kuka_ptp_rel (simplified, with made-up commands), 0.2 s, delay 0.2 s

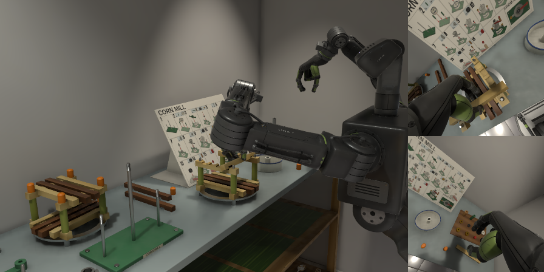R joints 136 64 -85 111 97 -104 52, 383 -293 305, -1 0 -100, 99 -10 -1, 33, tips 15 23 125, 24 70 125, 6 70 125, -10 41 66, -21 39 59. L joints 111 43 -90 109 96 -94 65, 419 152 132, -39 4 -92, -92 0 39, 14, tips 15 -32 124, 24 -61 126, 6 -61 125, -10 -43 56, -22 -42 51. Torso joints 259. Base. Camera -255 1211 545, 59 -76 -26, -79 -61 -2

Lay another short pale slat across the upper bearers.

L: PTP_REL {A1 -0.43, A2 0.68, A3 0.24, A4 0.01, A5 0.02, A6 0.74, A7 0.12}
L: GRIP(0.5)
L: SET_thumb({thumb_x 0.3, thumb_y 10.3, thumb_z 2.9})
L: SET_index({index_x 1.7, index_y -4.5, index_z 2.0})
L: SET_middle({middle_x 0.3, middle_y -4.8, middle_z 2.6})
